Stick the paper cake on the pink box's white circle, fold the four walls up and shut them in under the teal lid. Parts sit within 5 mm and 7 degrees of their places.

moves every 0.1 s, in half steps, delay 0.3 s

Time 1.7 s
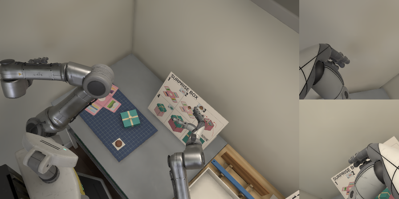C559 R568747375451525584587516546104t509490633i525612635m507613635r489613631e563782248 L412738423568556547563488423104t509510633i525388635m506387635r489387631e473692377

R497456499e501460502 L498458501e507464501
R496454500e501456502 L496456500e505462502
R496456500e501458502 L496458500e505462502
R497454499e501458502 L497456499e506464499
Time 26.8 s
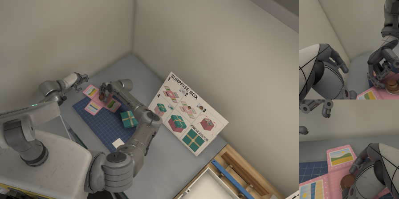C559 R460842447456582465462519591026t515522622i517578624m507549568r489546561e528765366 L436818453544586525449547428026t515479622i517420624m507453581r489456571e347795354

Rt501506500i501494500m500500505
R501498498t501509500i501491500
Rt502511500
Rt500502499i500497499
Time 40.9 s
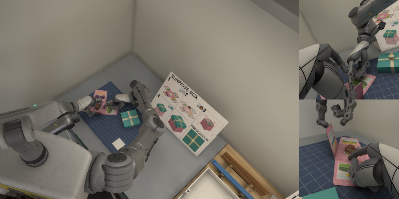C559 R483848426470588463409484537000t527586602i531618631m505543571r489540563e532768362 L460824416546588509445536425026t515479622i517420624m507453581r489456571e360804333

L494484573490506531500
L492496589490506531500
L489506594490506531500
Ri498495501 L490512593492506531500
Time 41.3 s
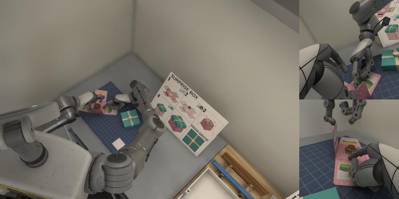C559 R483848426470588463409484537000t527586602i531618631m505543571r489540563e532768362 L459822423536593505440527425026t515479622i517420624m507453581r489456571e360803342

L489520590492506531500
L490528586491506529500
L492540583491506529500
L494548573493504529500
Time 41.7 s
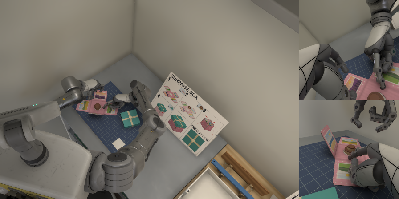C559 R483848426470588463409484537000t527586602i531618631m505543571r489540563e532768362 L456825443513599496432506427026t515479622i517420624m507453581r489456571e364794368

Ri498495502 L495552545493504529500
L497548518494506528500
L501542498497504518500
L498534489
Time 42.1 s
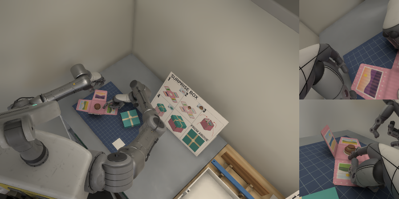C559 R483848426470588463409484537000t527586602i531618631m505543571r489540563e532768362 L453835460491599489430486430026t515479622i517420624m507453581r489456571e374783386

L498520478
L495506474
L496500481
Ri498495502 L499492491
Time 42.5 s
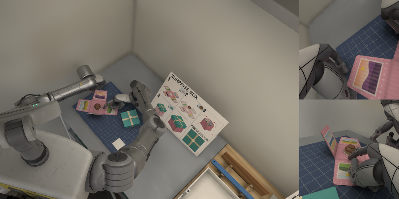C559 R483848426470588463409484537000t527586602i531619631m505543571r489540563e532768362 L453843460480597486431476432026t515479622i517420623m507453581r489456571e382780389

L499480491i500503500
L500468489i501504500
L500460483i501505499
Ri497496502 L498458478i501506499
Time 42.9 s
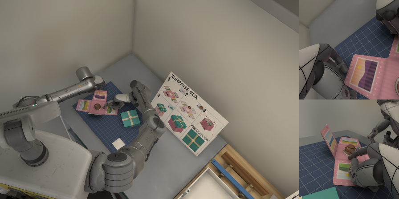C559 R483848426470588463409484537000t527586602i532618631m505543571r489540563e532768362 L452842457480597487431477431028t515479622i516417624m507453581r489456571e380782387

L497460473
L498464478i500499500
L502476507496502500500
Ri497497501 L503492536493504502500
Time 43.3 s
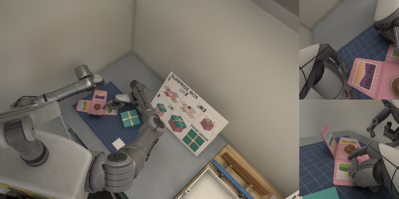C559 R483848426470588463409484537000t527586602i531618631m505543571r489540563e532768362 L452833453481597487431477431025t515478622i517422623m507453581r489456571e376782387

L504522540492504503500
Ri498497501 L504544529492504503500
L499532513495502502500
Ri497496501 L497510501
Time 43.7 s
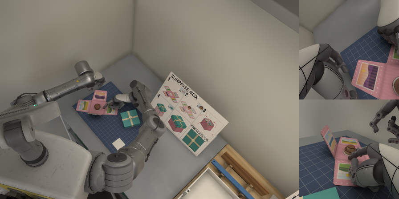C559 R483848426470588463409484537000t527586602i531618631m505543571r489540563e532768362 L452831457479597484430474434026t515479622i517420623m507453581r489456571e378779390

hold
L499498497
L500500500
L504510501500496504500
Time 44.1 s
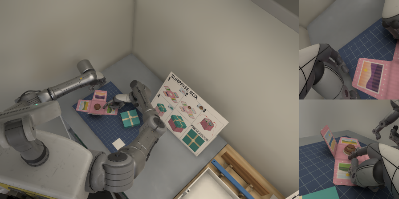C559 R483848426470588463409484537000t527586602i531619631m505543571r489540563e532768362 L452836460477596481430470435026t515479622i517420623m507453581r489456571e382777392

L504520501502494507500
L501528496502496505500
L498530489501498503500
L496520481
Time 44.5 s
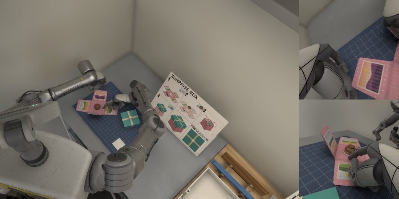C559 R483848426470588463409484537000t527586602i531619631m505543571r489540563e532768362 L453839460475595481432469434026t515479622i517420623m507453581r489456571e385777392

L497504480
L496496483
L497490490i500500501
L499480491
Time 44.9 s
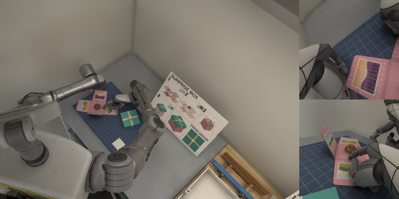C559 R483848426470588463408484537000t527586602i531619631m505543571r489540563e532768362 L453843458475595481433469433026t515479622i517420623m507453581r489456571e385778391

L499468491e491492512
Re496494509 L499460485i501504499
L500456478i501505499
L497460473i501506499
